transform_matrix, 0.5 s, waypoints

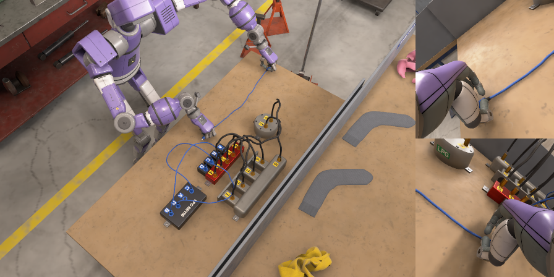R 546 -24 9, 0 0 -100, 100 3 0, 0, tips 18 36 103, 19 58 104, 6 43 72, -10 40 64. L 532 504 8, 0 0 -100, -100 -5 0, 2, tips 18 -34 104, 19 -60 105, 6 -43 73, -10 -40 65. Base. Camera 1277 -829 1639, -37 41 -84, 77 64 -3
right matrix: -0.026 1.000 0.001 0.546 1.000 0.026 -0.003 -0.024 -0.004 0.000 -1.000 0.009; gripper: 0.000; thumb: 0.018 0.036 0.103; index: 0.019 0.058 0.104; middle: 0.006 0.043 0.072; ring: -0.010 0.040 0.064
left matrix: 0.047 -0.999 -0.005 0.532 -0.999 -0.047 -0.005 0.504 0.004 0.005 -1.000 0.008; gripper: 0.002; thumb: 0.018 -0.034 0.104; index: 0.019 -0.060 0.105; middle: 0.006 -0.043 0.073; ring: -0.010 -0.040 0.065
base: 0.000 0.000 0.000

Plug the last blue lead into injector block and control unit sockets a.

right matrix: -0.026 1.000 0.002 0.546 1.000 0.026 -0.001 -0.024 -0.001 0.002 -1.000 -0.004; thumb: 0.017 0.038 0.106; index: 0.019 0.053 0.108; middle: 0.007 0.043 0.075; ring: -0.010 0.040 0.066
left matrix: 0.048 -0.999 -0.003 0.532 -0.999 -0.048 -0.004 0.504 0.004 0.003 -1.000 -0.005; gripper: 0.001; thumb: 0.018 -0.037 0.104; index: 0.019 -0.055 0.105; middle: 0.006 -0.043 0.071; ring: -0.010 -0.040 0.064
